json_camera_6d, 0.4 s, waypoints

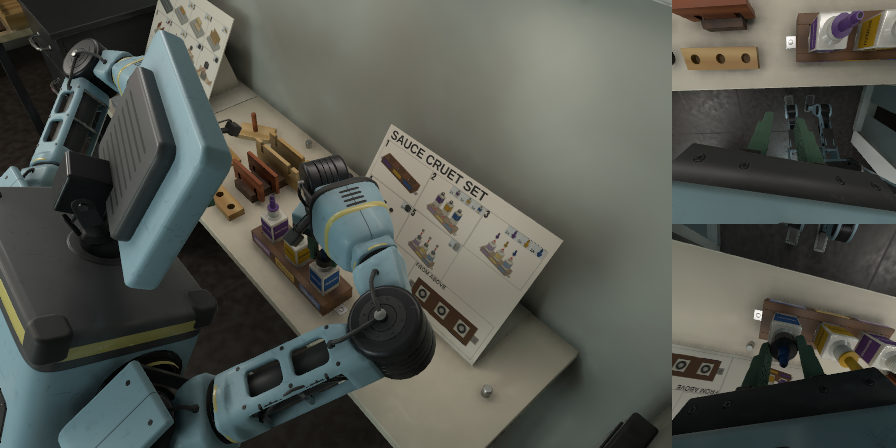R -23 64 992, -1 67 74, -90 -32 28, 35. L -270 -61 1044, -1 68 73, 41 67 -62, 30. Base. Camera 897, 1 -68 -73
{"right": {"position": [-0.023, 0.064, 0.992], "rotation": [-0.426, 0.664, -0.614, -0.904, -0.323, 0.279], "gripper": 0.035}, "left": {"position": [-0.270, -0.061, 1.044], "rotation": [0.911, -0.296, 0.286, 0.411, 0.671, -0.617], "gripper": 0.030}, "base": [0.000, 0.000, 0.000]}

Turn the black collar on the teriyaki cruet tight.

{"right": {"position": [-0.022, 0.065, 0.990], "rotation": [-0.972, 0.157, -0.175, -0.234, -0.719, 0.654], "gripper": 0.022}, "left": {"position": [-0.270, -0.061, 1.044], "rotation": [0.911, -0.296, 0.285, 0.411, 0.671, -0.617], "gripper": 0.030}, "base": [-0.001, 0.000, 0.000]}
